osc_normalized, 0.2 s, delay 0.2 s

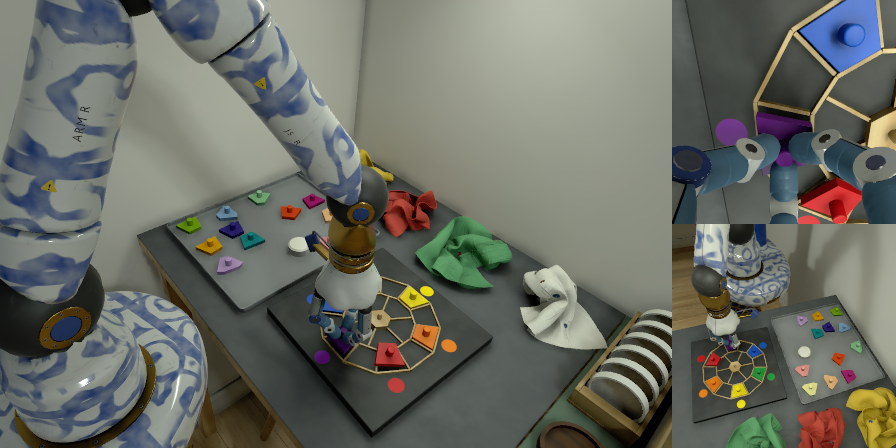R 344 -202 53, 0 -1 -100, 64 -77 1, 7, tips 0 -12 146, 11 6 146, -9 5 146. Base. Camera -47 -406 611, 67 40 -62, 55 -83 6

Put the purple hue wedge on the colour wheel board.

[-0.001, 0.000, -0.023, 0.000, 0.000, 0.000, 1.00, 0.000, 0.000, 0.000, 0.000, 0.000, 0.000, 0.000, 0.000, 0.000, 0.000, 0.000, 0.000]
